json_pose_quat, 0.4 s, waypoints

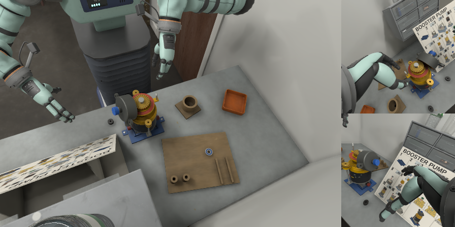R 428 -236 229, 3 44 -90, 98 16 11, 81, tips 13 -23 96, 18 104 95, 4 103 97. L 450 49 293, -4 -32 -95, -100 10 0, 23, tips 12 -15 105, 13 -64 106, 5 -37 62. Base. Camera 803 -100 760, -38 25 -89, 40 91 8
{"right": {"position": [0.428, -0.236, 0.229], "rotation": [0.130, -0.622, -0.750, -0.184], "gripper": 0.081, "thumb": [0.013, -0.023, 0.096], "index": [0.018, 0.104, 0.095], "middle": [0.004, 0.103, 0.097]}, "left": {"position": [0.450, 0.049, 0.293], "rotation": [0.123, 0.662, -0.731, 0.108], "gripper": 0.023, "thumb": [0.012, -0.015, 0.105], "index": [0.013, -0.064, 0.106], "middle": [0.005, -0.037, 0.062]}, "base": [0.000, 0.000, 0.000]}

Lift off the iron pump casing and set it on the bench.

{"right": {"position": [0.458, -0.186, 0.224], "rotation": [0.165, -0.479, -0.782, -0.363], "thumb": [0.013, -0.021, 0.097], "index": [0.018, 0.099, 0.098], "middle": [0.004, 0.099, 0.100]}, "left": {"position": [0.450, 0.050, 0.293]}}
